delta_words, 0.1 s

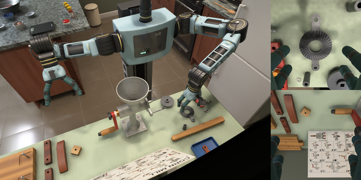R -329 540 444, 18 87 -46, 93 0 37, 112, tips 19 -66 131, 19 66 131, -19 66 131, -19 -66 131. L 252 761 539, 0 100 0, -93 0 -37, 83, tips 18 50 131, 19 -50 131, -19 -50 131, -19 50 131. Base. Camera 832, -4 76 65, 100 5 0

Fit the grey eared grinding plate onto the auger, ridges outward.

R right 0 tipaway 0t500500500i500500500m500500500r500500500 L down 23 cw 1 open 1t500500500i500500500m500500500r500500500 B500500500
